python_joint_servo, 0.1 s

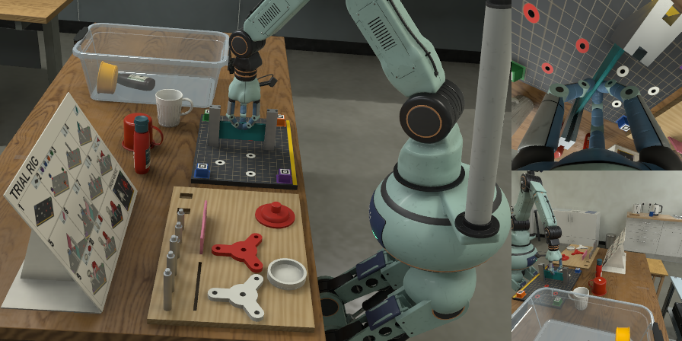R joints 32 27 105 2 38 -124, 383 -276 88, -2 -8 -100, -2 100 -7, 2, tips 0 -11 146, 5 5 146, -6 5 144. Torso joints 204. Base. Camera 416 1236 862, -5 -85 -52, -100 0 8
arm.servo_j([0.558, 0.465, 1.834, 0.033, 0.667, -2.161])
arm.gripper.move(0.002)
arm.move_thumb(0.000, -0.011, 0.146)
arm.move_index(0.005, 0.005, 0.146)
arm.move_middle(-0.006, 0.005, 0.144)
torso.move(0.204)
base.move(0.000, 0.000, 0.000)

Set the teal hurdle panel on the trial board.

arm.servo_j([0.556, 0.499, 1.844, 0.035, 0.621, -2.161])
arm.gripper.move(0.003)
arm.move_thumb(0.000, 0.005, 0.138)
arm.move_index(-0.012, -0.008, 0.132)
arm.move_middle(0.009, -0.005, 0.133)
